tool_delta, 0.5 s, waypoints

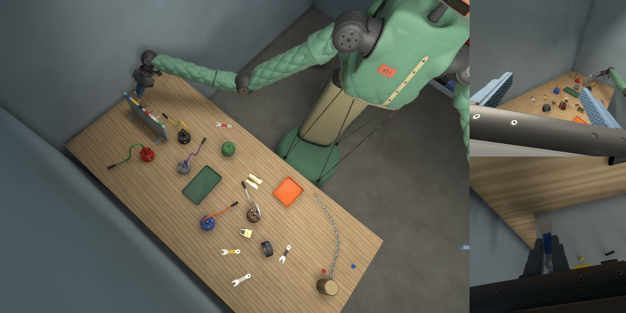R -419 1322 886, -39 80 -46, 76 -1 -65, 13. L 783 843 0, -100 7 2, 3 6 100, 110. Camera 2239, 7 93 37, 100 -8 0

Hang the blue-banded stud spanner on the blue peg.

R482501520500500500487 L500500501500500500500
